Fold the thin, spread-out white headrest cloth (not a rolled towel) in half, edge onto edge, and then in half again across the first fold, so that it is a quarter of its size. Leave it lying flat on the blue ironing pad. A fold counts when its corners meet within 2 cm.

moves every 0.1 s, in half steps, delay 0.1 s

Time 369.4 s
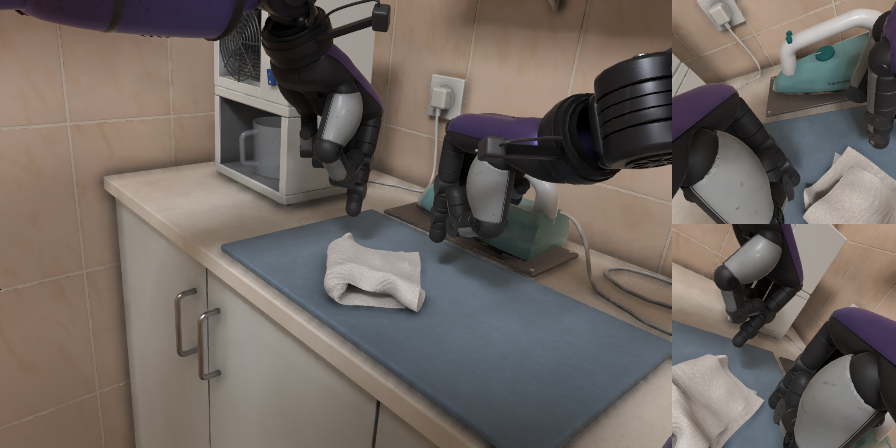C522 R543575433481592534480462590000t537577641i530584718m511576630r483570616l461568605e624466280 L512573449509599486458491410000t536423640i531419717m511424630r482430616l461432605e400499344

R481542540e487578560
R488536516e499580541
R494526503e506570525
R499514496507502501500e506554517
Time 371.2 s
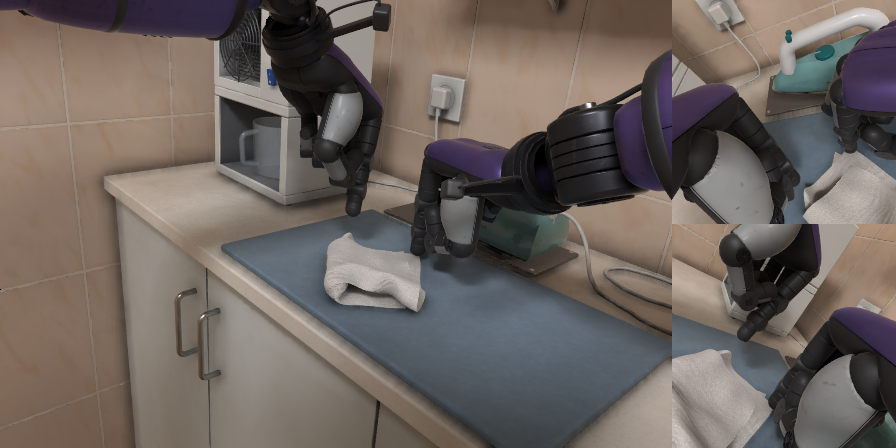C522 R539585441481591538481459589000t537577641i530584718m511576630r483570616l461568605e622479290 L512573449508599486458490410000t536423640i531419717m511424630r482430616l461432605e401499343

R500504497
R500504497
R500504497
R500506497
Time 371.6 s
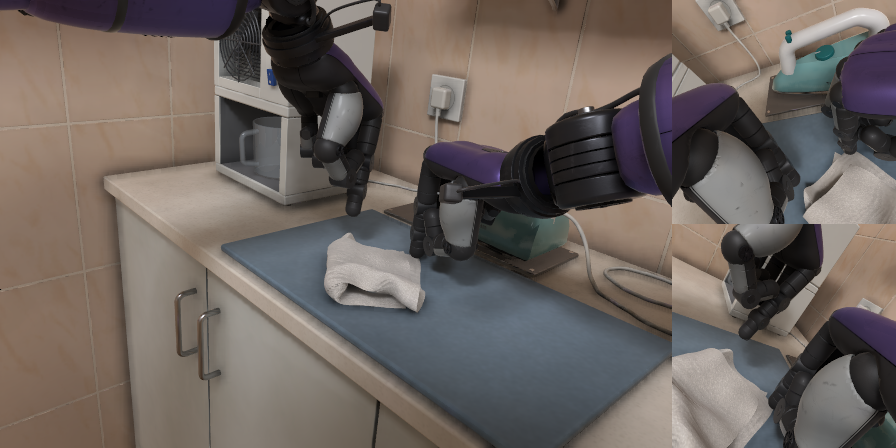C522 R539586441481591538481459589000t537577641i530584718m511576630r483570616l461568605e622480290 L512573449508599486458490410000t536423640i531419717m511424630r482430616l461432605e401499343

hold
hold
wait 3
R501506496
R501506490
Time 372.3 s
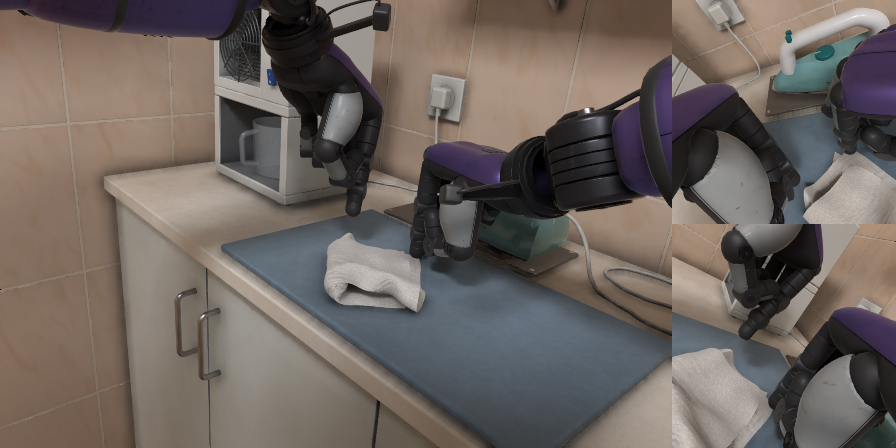C522 R539586441481591538481459589000t537577641i530584718m511576630r483570616l461568605e622481290 L512573449508599486458490410000t536423640i531419717m511424630r482430616l461432605e401499343

R501506487
R501506487
R501506487
R501506484i501496498
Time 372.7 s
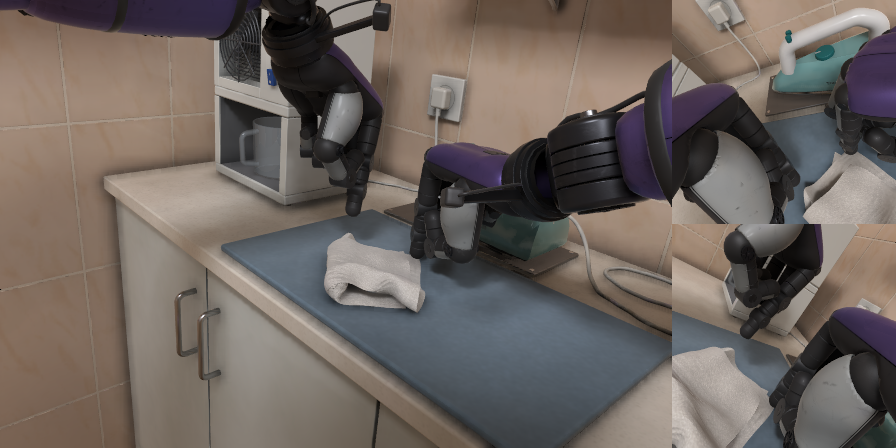C522 R540586440481590538481458589000t537577641i529587719m511576630r483570616l461568605e624481289 L512573449508599485458490410000t536423640i531419717m511424630r482430616l461432605e401499343

R501504484i501495498
R501506484i501494498
R501506487i501494498
R501504487i501491497
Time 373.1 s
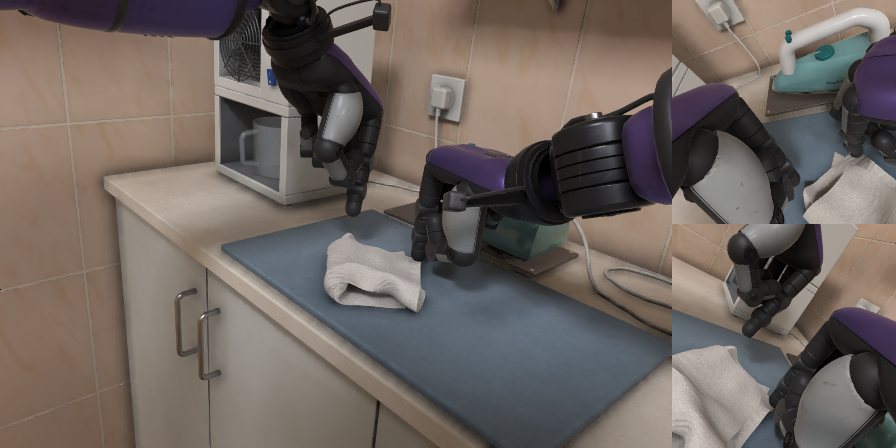C522 R540586437481590539481458589000t537577641i530587719m511576630r483570616l461568605e625482287 L512573449508599485458490410000t536423640i531419717m511424630r482430616l461432605e401499343

R501506487i502491496
Ri502490496
Ri502489496
hold
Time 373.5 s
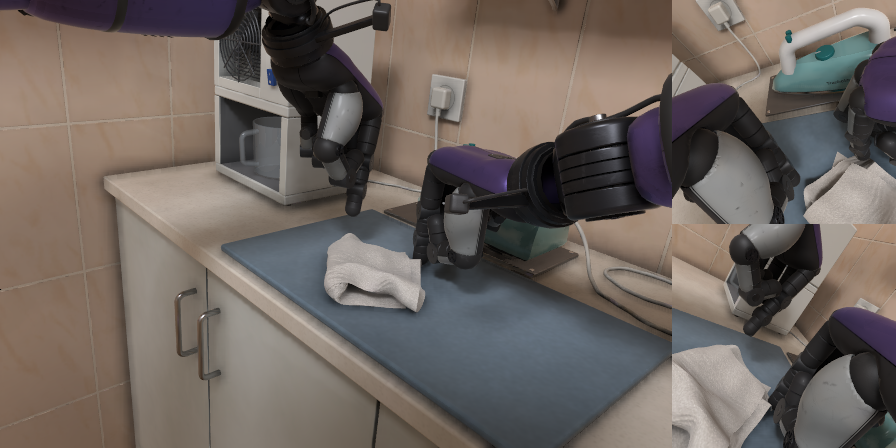C522 R540586436481590539481458589000t537577641i531582717m511576630r483570616l461568605e626482286 L512573449508599486458490410000t536423640i531419717m511424630r482430616l461432605e401499343

Ri502490496
R500488497i502490496
R503470497
R508460480499498499500i500499500
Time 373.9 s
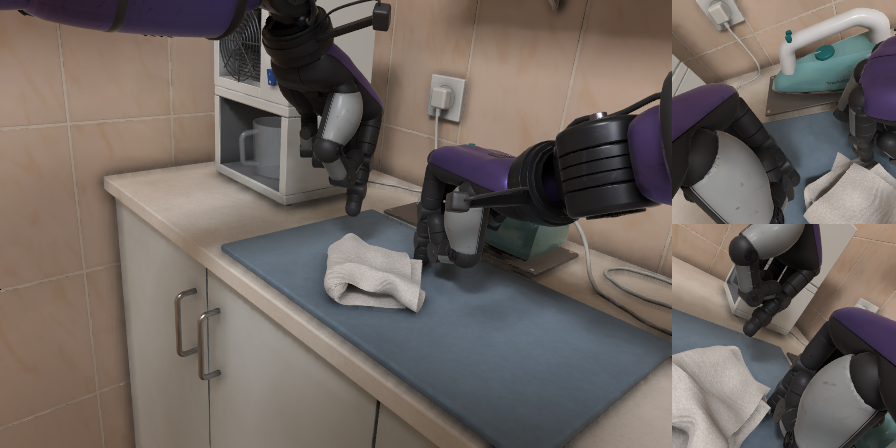C522 R540585436481590538481458589000t537577641i532573714m511576630r483570616l461568605e625481286 L512573449508599486458490410000t536423640i531419717m511424630r482430616l461432605e401499343

R516464446i498508503
R520474433499500499500i498509503
R516488443i499504501
R508500466
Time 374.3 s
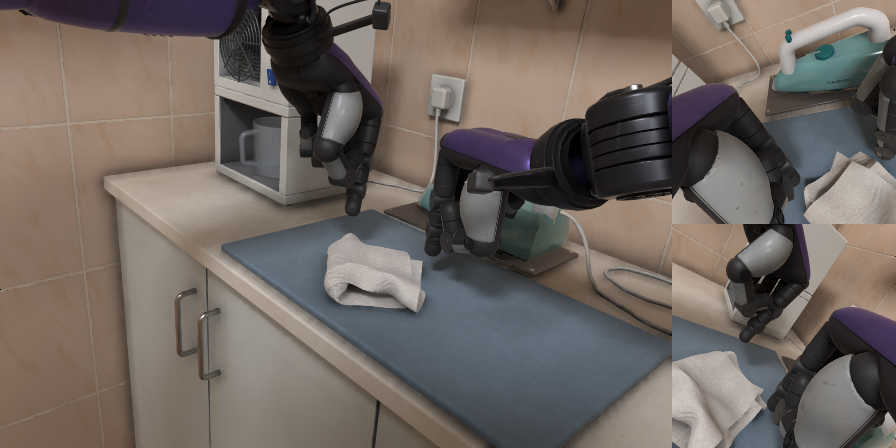C522 R543578427481590539481458589000t537576641i531579716m511576630r483570616l461568605e630476277 L512573449508599485457490410000t536423640i531419717m511424630r482430616l461432605e402499343

hold
hold
hold
hold
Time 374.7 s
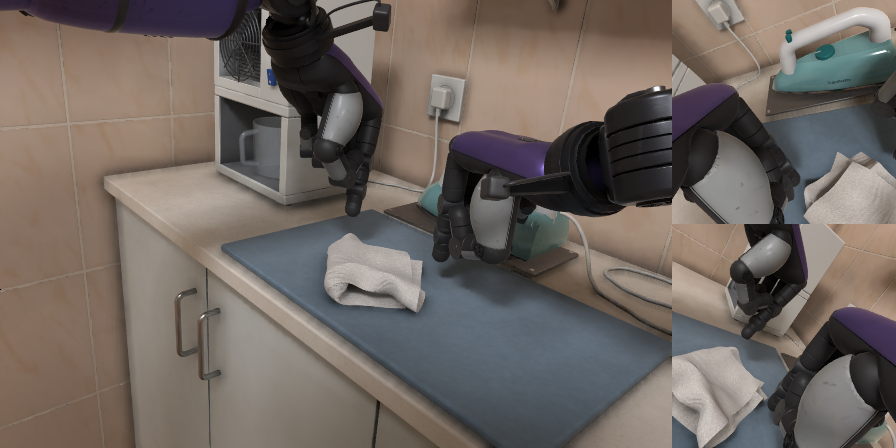C522 R544578423481591538481459589000t536576641i531579716m511576630r483570616l461568605e631475273 L512573449508599485458490410000t536423640i531419717m511424630r482430616l461432605e401499343

hold
R477526495
R457548492
R466540495
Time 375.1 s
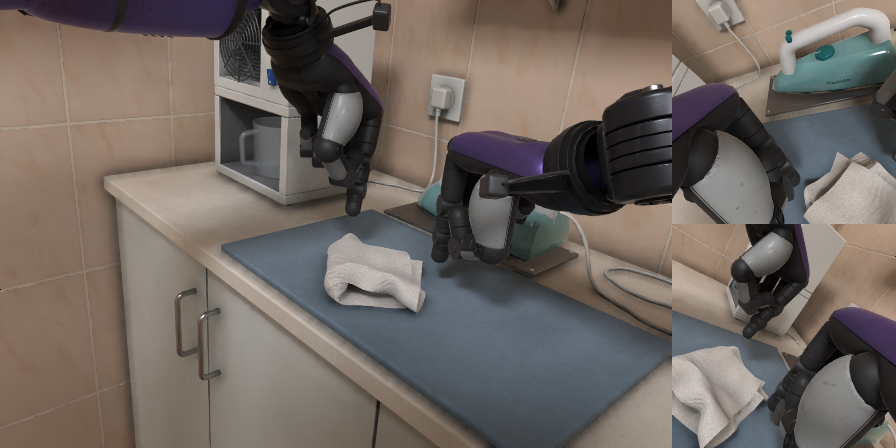C522 R542580423481591537480460589000t536576641i531579716m511576630r483570616l461568605e630475275 L512573449508599486458491410000t536423640i531419717m511424630r482430616l461432605e401499343

R489512497
hold
R501494496501500501500i499503501
hold
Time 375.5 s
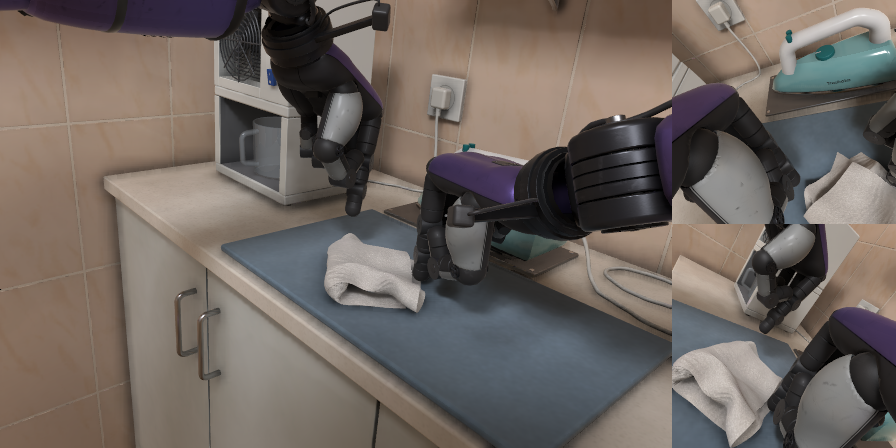C522 R538585423482591537480459589000t537576641i531579716m511576630r483570616l461568605e630480278 L512573449509599485457490410000t536423640i531419717m511424630r482430616l461432605e401499343

hold
R500500497i499503501
R499500496i499503501
R500502497
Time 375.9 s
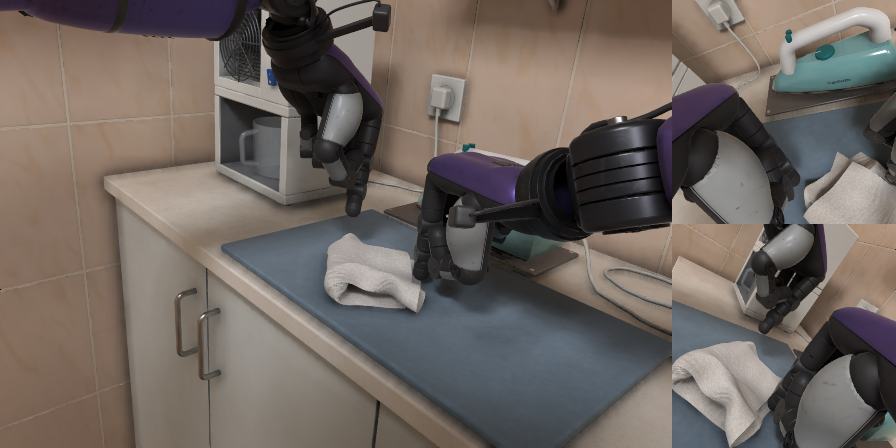C522 R538585423482591537481459589000t537577641i531581717m511576630r483570616l461568605e630481278 L512573449508599485458490410000t536423640i531419717m511424630r482430616l461432605e401499343

R500504497
R500504497
R500504497i500502501
hold
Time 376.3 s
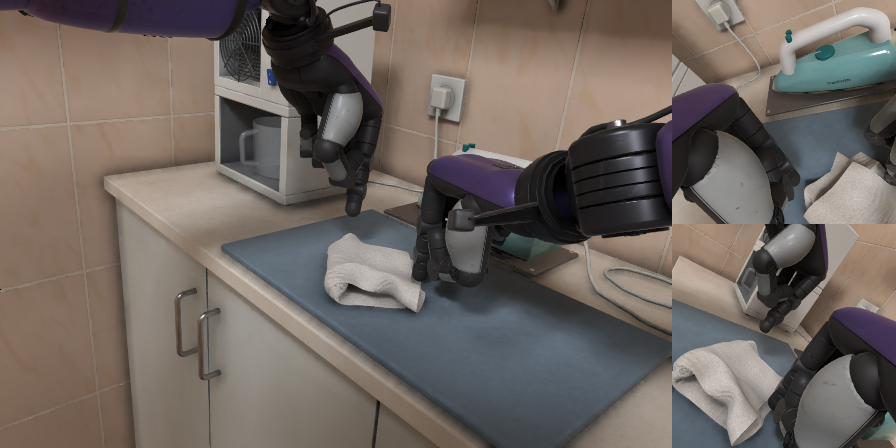C522 R538586422482591538481459589000t537577641i530583718m511576630r483570616l461568605e631481278 L512573449508599486458490410000t536423640i531419717m511424630r482430616l461432605e401499343

hold
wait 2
R500502497
R498502493i499501500
R500502489
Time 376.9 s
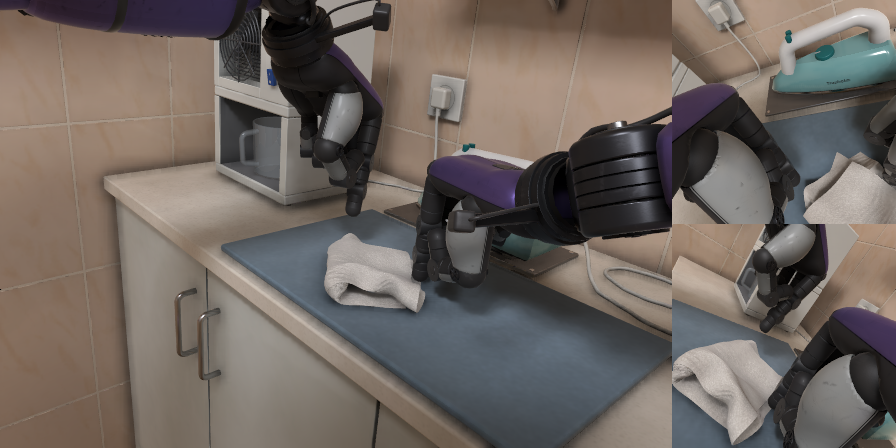C522 R538586422481591538481459589000t537577641i530584718m511576630r483570616l461568605e631482278 L512573449508599486458490410000t536423640i531419717m511424630r482430616l461432605e401499343

R500502486
R500502483
R500502483i500497499
R500502483i500496499
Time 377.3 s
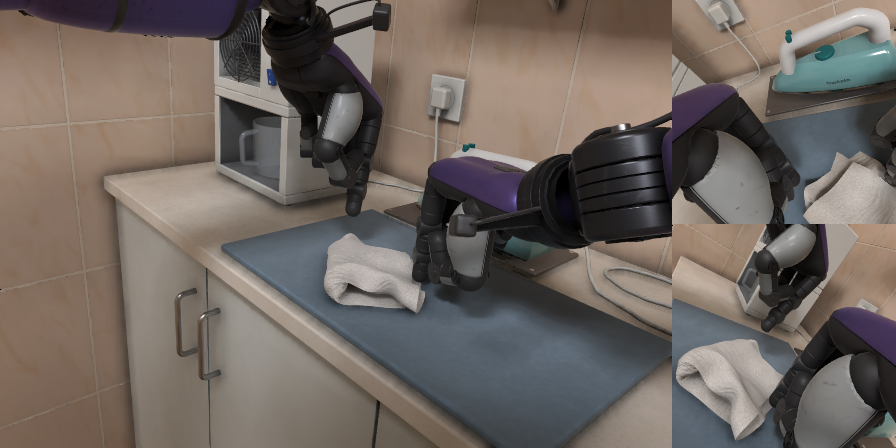C522 R538586420482591538481459589000t537577641i529587719m511576630r483570616l461568605e632482276 L512573449508599485458490410000t536423640i531419717m511424630r482430616l461432605e401499343

R500502483i501495498
R500502483
R500504483i501495498
R500504483
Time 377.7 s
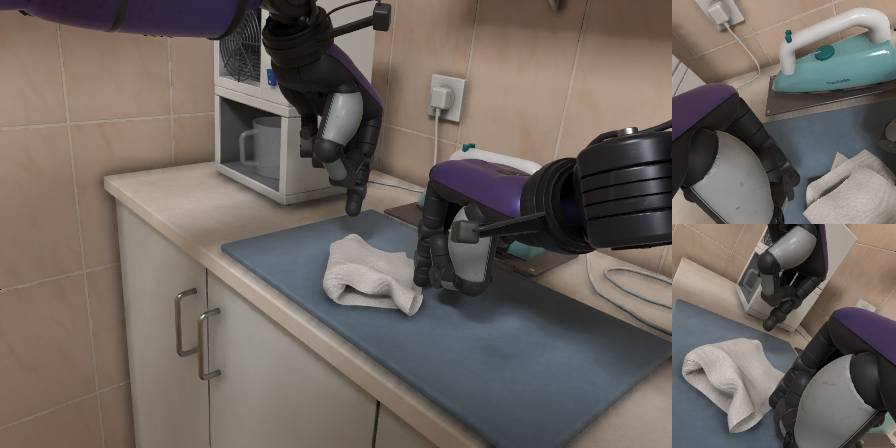C522 R538586417482591538481459589000t537577641i530585718m511576630r483570616l461568605e633483274 L512573449508599485458490410000t536423640i531419717m511424630r482430616l461432605e401499343

R500504483i501494498
R500504483i501492497
Ri501490496
R500504492i502488495
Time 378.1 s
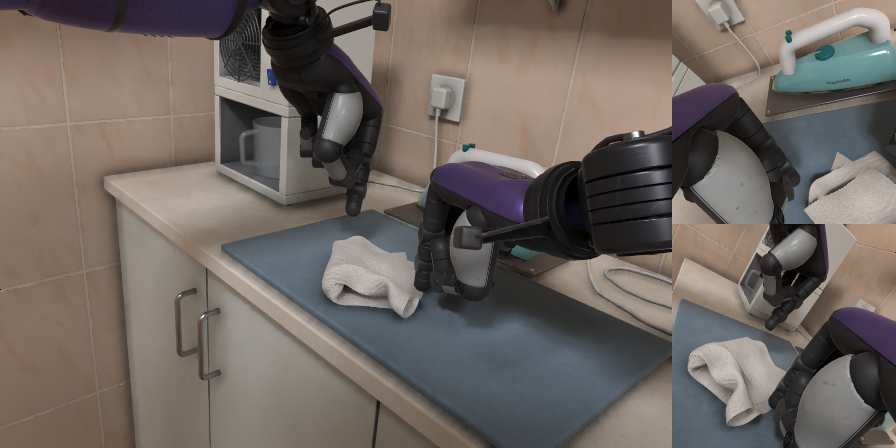C522 R538586415481591538481459589000t537577641i530583717m511576630r483570616l461568605e634484272 L512573449508599485458490410000t536423640i531419717m511424630r482430616l461432605e401499343

Ri502487495
Ri502487495
hold
Ri502491496
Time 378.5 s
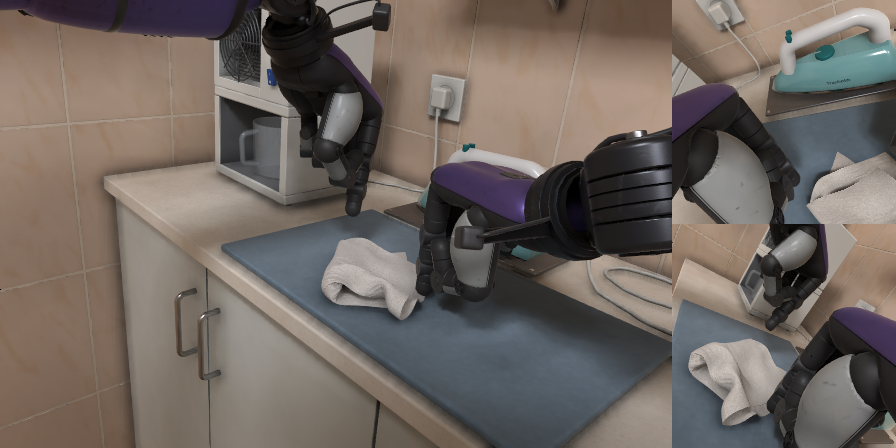C522 R538586414481591538481459589000t537577641i532575715m511576630r483570616l461568605e634483272 L512573449508599486458490410000t536423640i531419717m511424630r482430616l461432605e401499343

Ri501494497
R501504496i501495497
Ri500495498
hold
Ri500497499
R500504497i500498498
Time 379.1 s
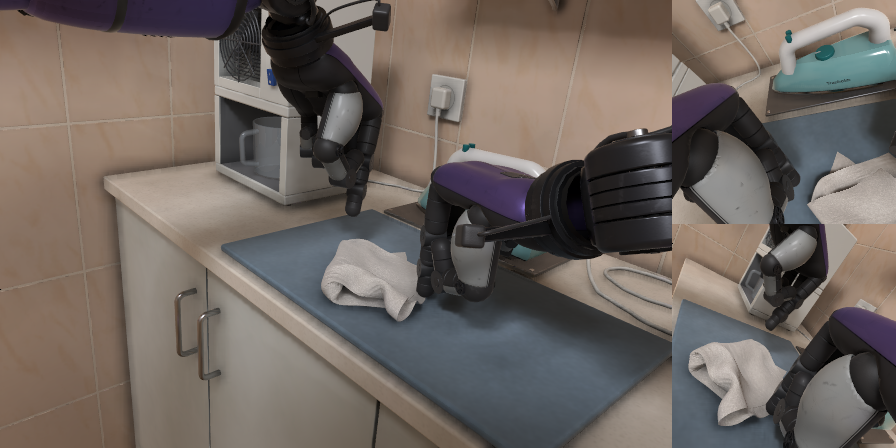C522 R538586414481591538481459589000t536576641i532573714m511576630r483570616l461568605e634483272 L512573449508599486458490410000t536423640i531419717m511424630r482430616l461432605e401499343

Ri500502500 L497496494504504499500
Ri500500499 L499496496511508494500
R500502497i500499500 L500496494515512490500
Ri500498500 L501496496517518486500
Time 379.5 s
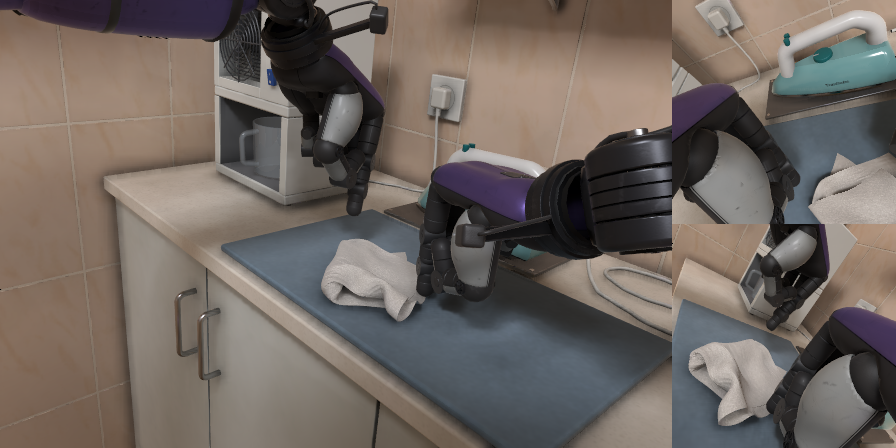C522 R538586414481591538481459589000t537577641i532575714m511576630r483570616l461568605e634483272 L512573450509599489455494411000t536423640i531419717m511424630r482430616l461432605e396499345

Ri500497499 L503498497518520484500
L504498499518520484500
Ri499500500 L504498496518522484500
Ri499500500 L504498496518522484500
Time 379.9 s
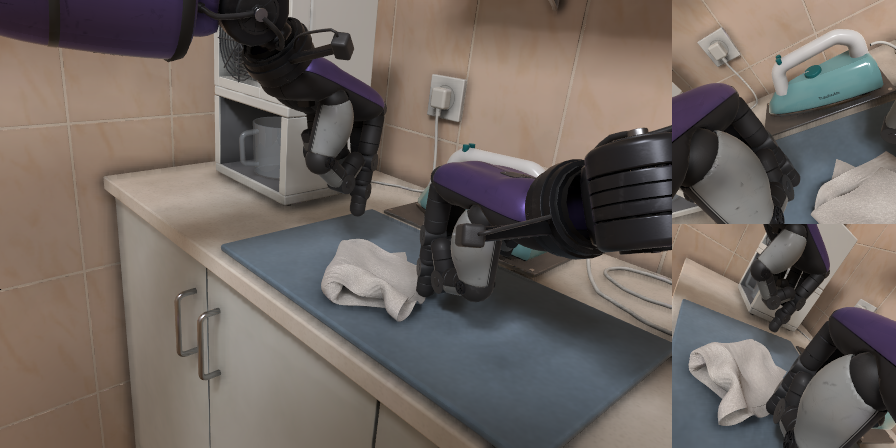C522 R538586414481591538481459589000t537577641i532573714m511576630r483570616l461568605e634483272 L514573451518598502443512419000t536423640i531419717m511424630r482430616l461432605e379500351

Ri500501500 L507502493517520483500
Ri499502501 L507502493518520484500
L508502491518520484500
L511504489518522484500
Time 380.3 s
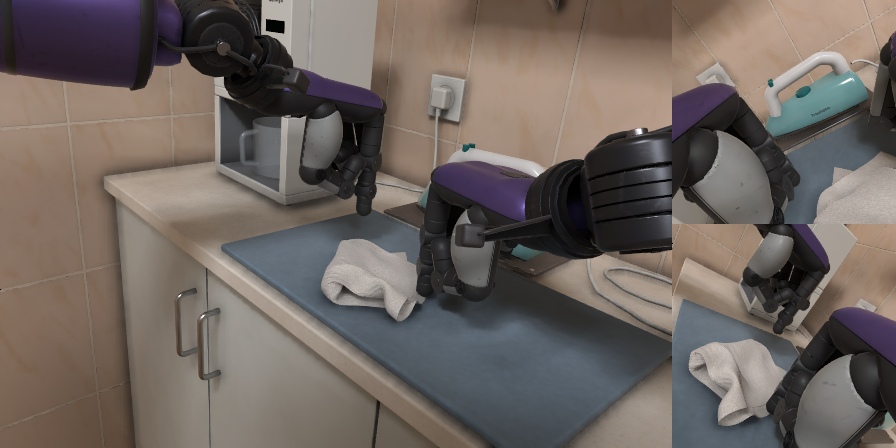C522 R538586414481591537481459589000t537577641i532574714m511576630r483570616l461568605e634483272 L516573451529595514433530432000t536423640i531419717m511424630r482430616l461432605e367505354

Ri499504501 L519508480517520486500
Ri499504501 L529518470514516486500
L533528463510512490500
L526544464
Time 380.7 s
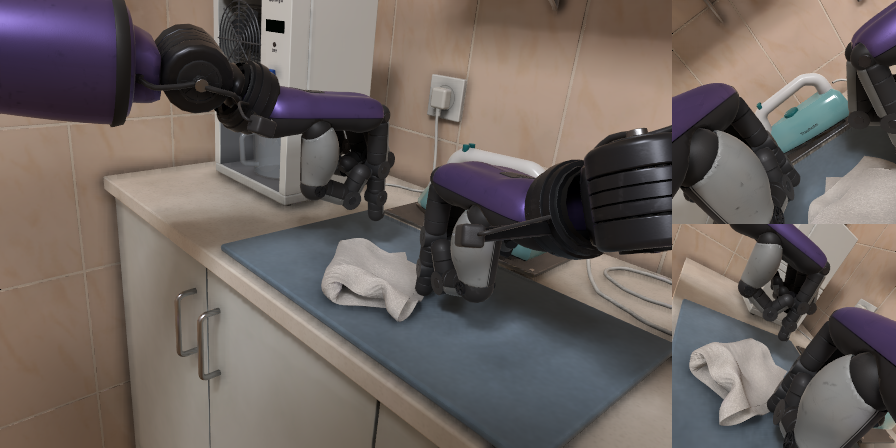C522 R538586414481591537481459589000t536576641i531578716m511576630r483570616l461568605e634483272 L521575448540589521427545448000t536423640i531419717m511424630r482430616l461432605e362514355

L515546473
Ri499503501 L503538480
Ri499504501 L496520487
L497508489499500499500
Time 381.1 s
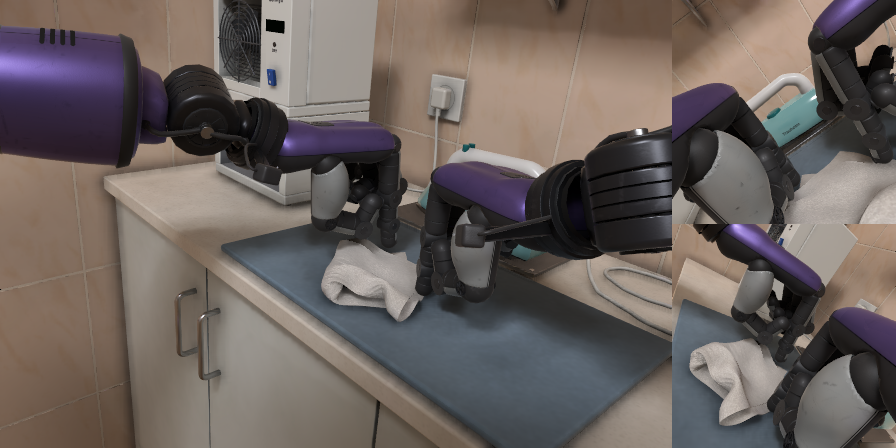C522 R538586414481591537481459589000t536576641i531578716m511576630r483570616l461568605e634483272 L526583444542588522427547450000t536423640i531419717m511424630r482430616l461432605e363521354

Ri499505501
Ri499506502 L498498490
hold
Ri498507502 L497500492
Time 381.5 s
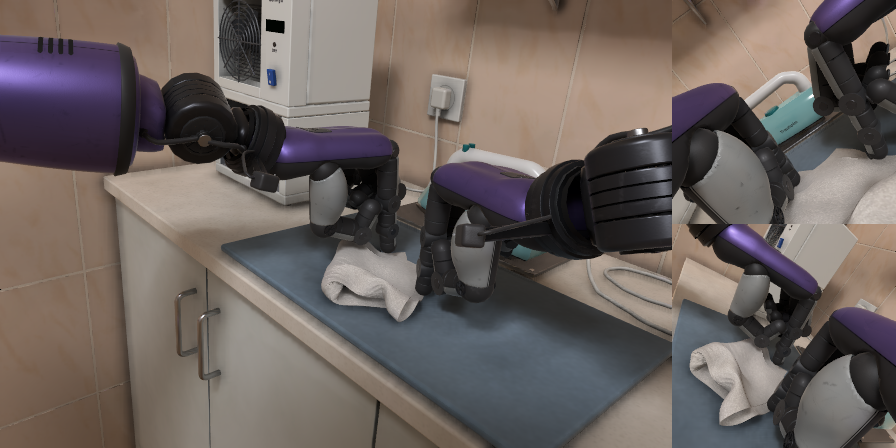C522 R538586414481591537481459589000t536576641i531579716m511576630r483570616l461568605e634483272 L525585443543588521427547450000t536423640i531419717m511424630r482430616l461432605e362522354

Ri498507502
Ri498508502 L498502493
L498502493
Ri498509503
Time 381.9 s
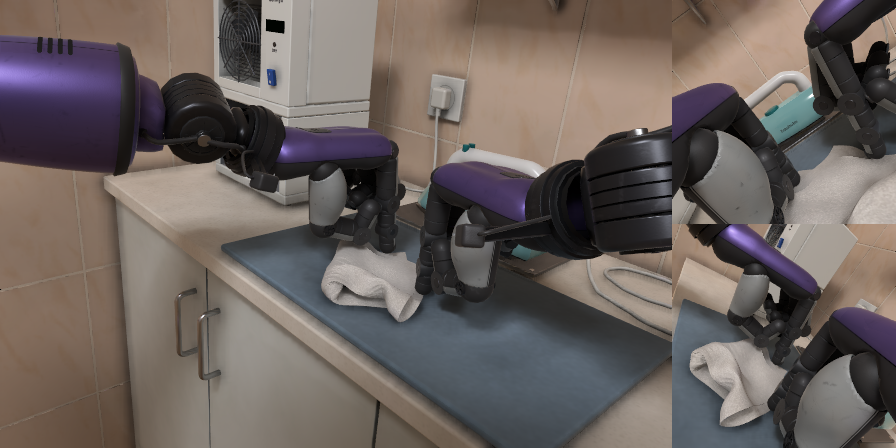C522 R538586414481591537481459589000t537576641i531580717m511576630r483570616l461568605e634483272 L525585444543588521427547450000t536423640i531419717m511424630r482430616l461432605e362522354

Ri498509503 L498502490
Ri498510503
Li499496501
Ri499503501
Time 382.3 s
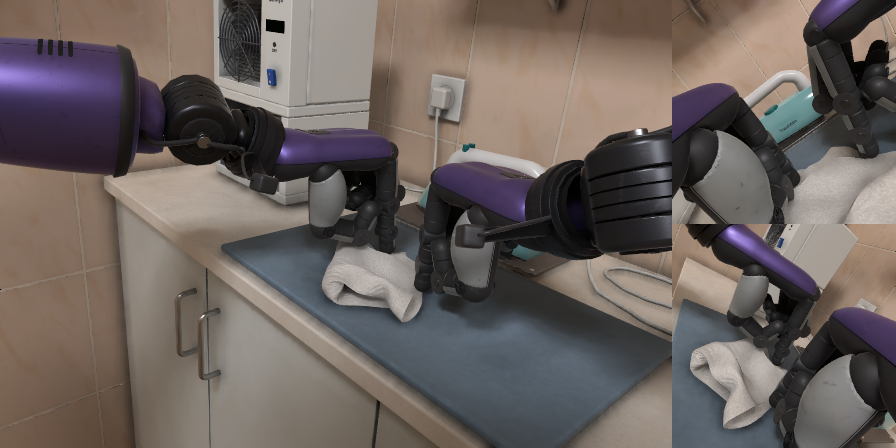C522 R538586414481591537481459589000t537577641i529587719m511576630r483570616l461568605e634483272 L525585443543588521427547450000t536423640i531419717m511424630r482430616l461432605e362522354

Ri499502500 Li499495502
Ri499501500
R500502497i499500500
L500500492
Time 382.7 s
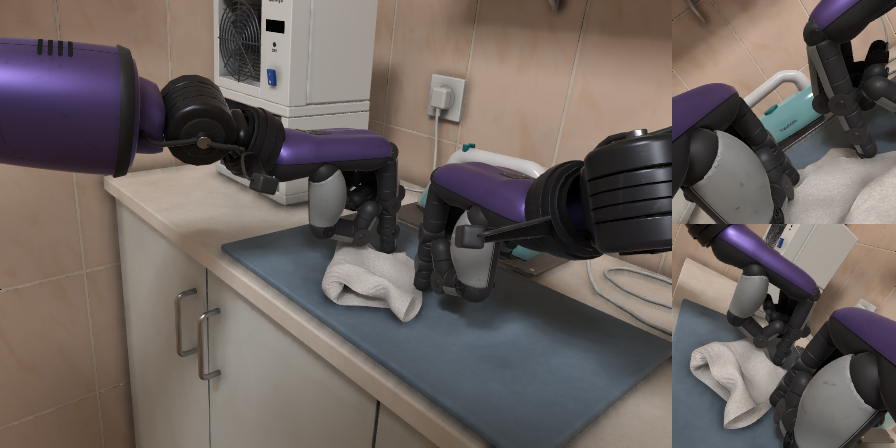C522 R538586414481591537481459589000t537577641i529589719m511576630r483570616l461568605e634483272 L525585443543588521427547450000t536423640i530415718m511424630r482430616l461432605e362522354

Ri500498499
Ri500497499 L503500491
L506500491
Ri500496499 L508500491i500501500
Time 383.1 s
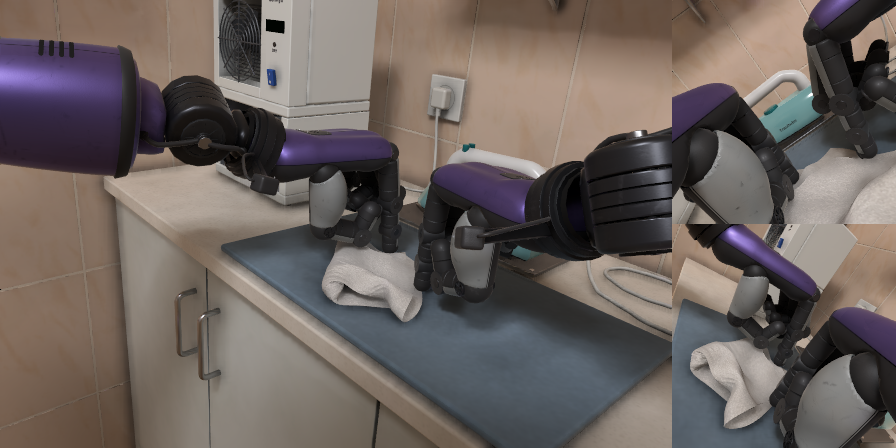C522 R538586414481591538481459589000t537577641i529588719m511576630r483570616l461568605e634483272 L526586444543588521427547450000t536423640i530414719m511424630r482430616l461432605e363522354

Ri500496498 L510500493
Ri501495498 L510500493i500502499
Ri501495498 L510502493
L511502491
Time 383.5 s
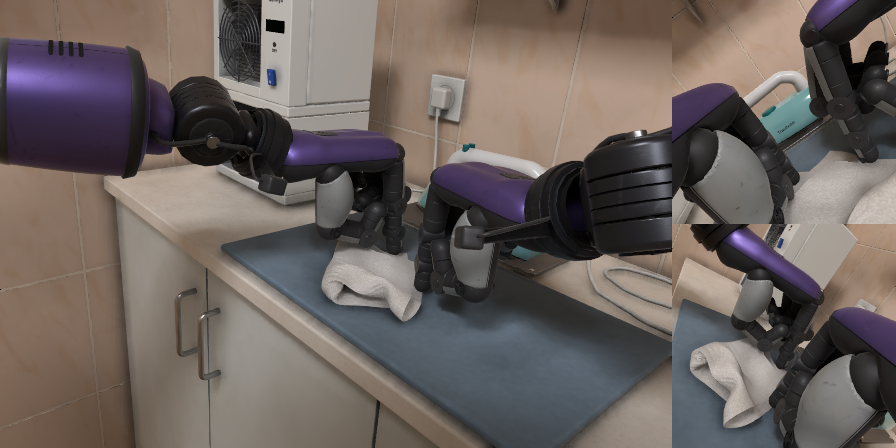C522 R538586414481591538481459589000t537577641i530586718m511576630r483570616l461568605e634483272 L528586444543588521427547450000t536423640i530417718m511424630r482430616l461432605e365522354

Ri501494498 L511502491
Ri501492497 L513504490
Ri501491496 L511504491
Ri502489496 L511504491i499495502
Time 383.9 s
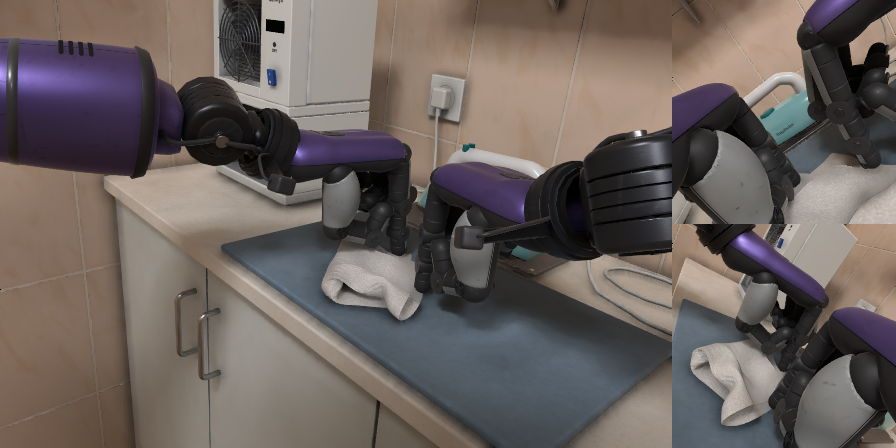C522 R538586414481591538481459589000t537577641i530583717m511576630r483570616l461568605e634483272 L530586444543588521427547450000t536424641i531420717m511424630r482430616l461432605e368522353

Ri501492497 L511502491
Ri501492497 L508502491i499494502
Ri501493497 Li499493502
Ri501493497
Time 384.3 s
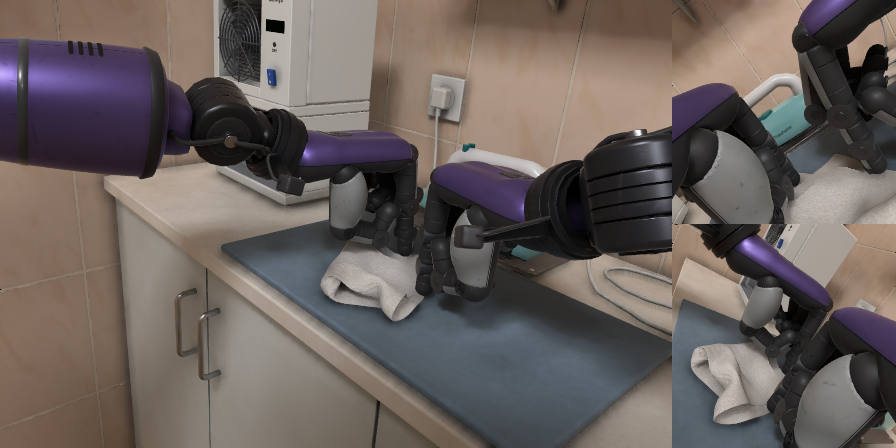C522 R538586414481591538481459589000t537577641i531576715m511576630r483570616l461568605e634483272 L532586444543588521427547450000t536423640i530418717m511424630r482430616l461432605e371522353

Ri502490496 Li499494502
R501502496 L497498492
Ri501495498 L498484493i499494502
R500502497i501494497 L500462497
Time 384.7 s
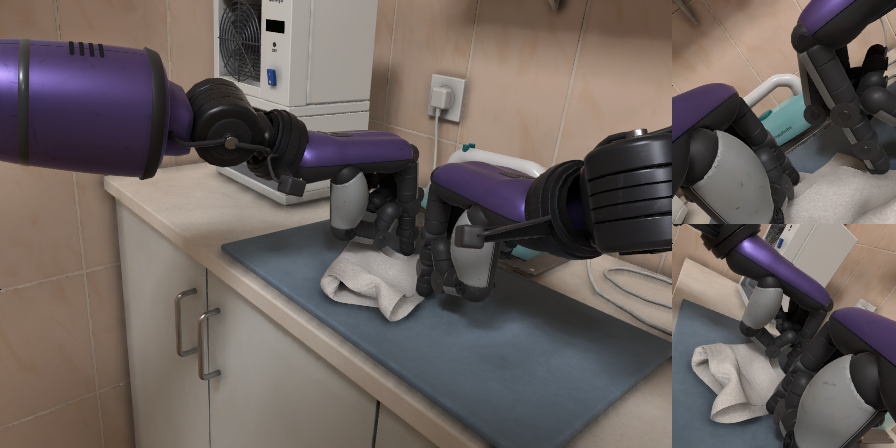C522 R538586414481591538481459589000t536576641i532574715m511576630r483570616l461568605e634483272 L532586444543588521427547450000t536423640i530414719m511424630r482430616l461432605e370522353

Ri499499499 L482446505500498500500i500502499
Ri499501500 L452442518i501504499
R500500500i499502500 L430458521496494504500
Ri499503500 L427478515487488507500
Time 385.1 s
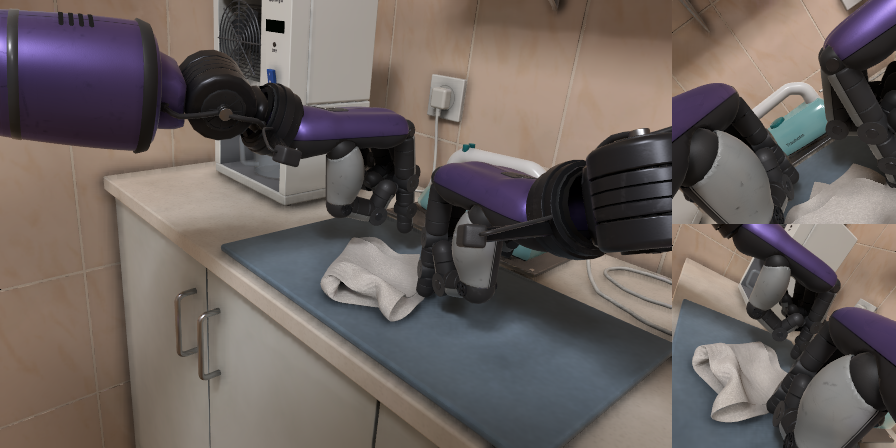C522 R538586414481591537481459589000t536574641i532575715m511576630r483570616l461568605e634483272 L529576447543588522428548450000t536423640i530414718m511424630r482430616l461432605e367516354

R501502499i499503501 L446490504482484510500i500501500
Ri499504501 L465494499480482514500
Ri498505501 L479494499478480517500
L484494499478478517500
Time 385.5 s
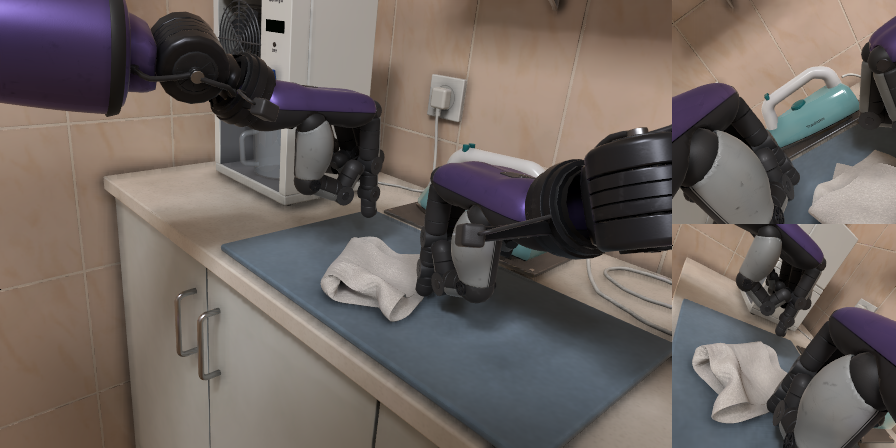C522 R538586414481591537481459589000t536575641i531577715m511576630r483570616l461568605e634483272 L516573449535592516432537437000t536423640i530417718m511424630r482430616l461432605e361509355

Ri498506502 L490496499478478517500
Ri498507502 L492496500480478517500
R500504500i499503501 L494496500480478517500
Ri499504501 L496496499480478517500
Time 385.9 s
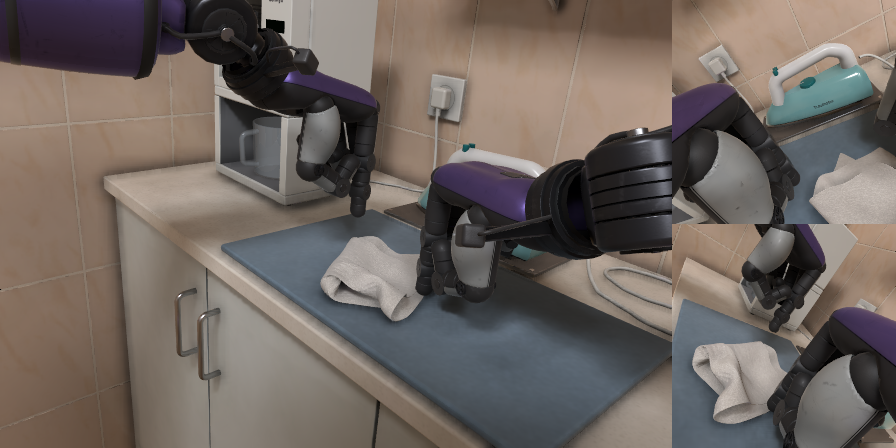C522 R538586414481591537481459589000t536576641i531579716m511576630r483570616l461568605e634483272 L513573449524597504440517422000t536423640i531418717m511424630r482430616l461432605e371502353

L499496499483478517500
R500502497i498505502 L500498497485480516500
L499498496487484513500
Ri498507502 L497498494492488511500
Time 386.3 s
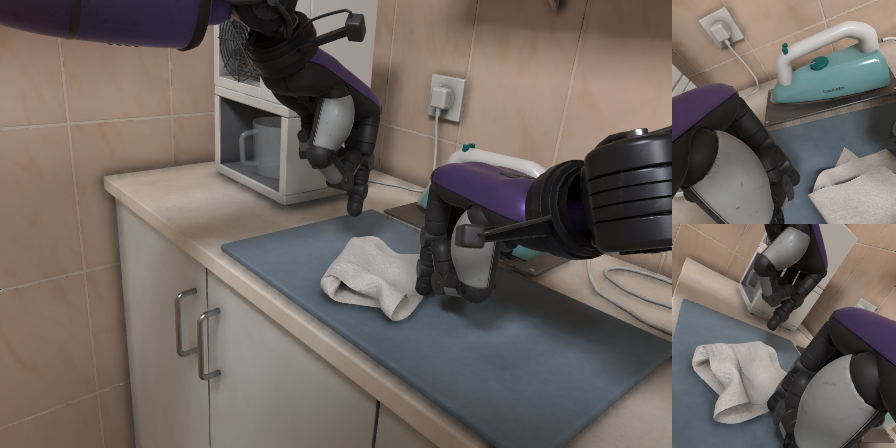C522 R538586414481591537481459589000t537576641i531579716m511576630r483570616l461568605e634483272 L512573449514599491452498412000t536423640i531418717m511424630r482430616l461432605e389499348

Ri498508502 L496500493497492509500
hold
R500502500i498504502
Ri499500500
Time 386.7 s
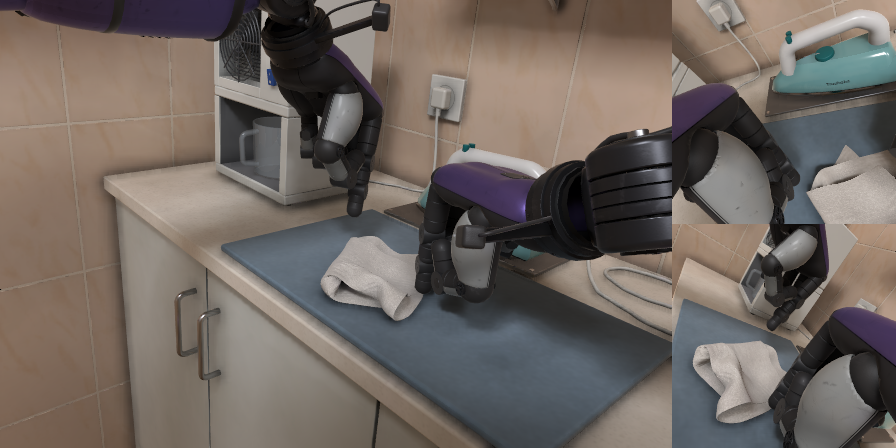C522 R538586414481591537481459589000t537577641i530584718m511576630r483570616l461568605e634483272 L512573449509599486458491410000t536423640i531418717m511424630r482430616l461432605e400499344

hold
Ri499499500
Ri500497499
L496496493
